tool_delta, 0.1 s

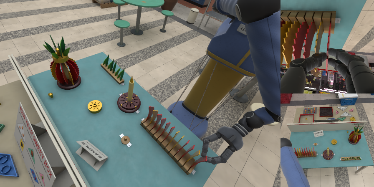R 403 641 196, -64 64 -42, 60 7 -80, 0, tips 0 -11 176, 15 10 177, -15 11 178. Base. Camera 813, 10 76 65, 99 -13 0

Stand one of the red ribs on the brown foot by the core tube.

R486494488481500500500t500511495i500493497m500491497 B500500501
